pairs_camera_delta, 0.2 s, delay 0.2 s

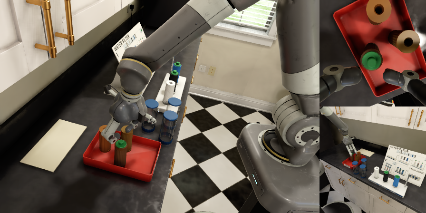R -126 94 797, -24 71 66, 64 -40 66, 29, tips 0 -28 158, 30 124 157, 0 25 160, -30 124 157. Camera 1640, 14 -79 -60

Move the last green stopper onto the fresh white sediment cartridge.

position x=-4 y=+11 z=+10 rotation rx=-0.3 ry=-0.4 rz=+0.4 thumb thumb_x=+0 thumb_y=+0 thumb_z=+0 index index_x=+0 index_y=+0 index_z=+0 middle middle_x=+0 middle_y=+0 middle_z=+0 ring ring_x=+0 ring_y=-1 ring_z=+0
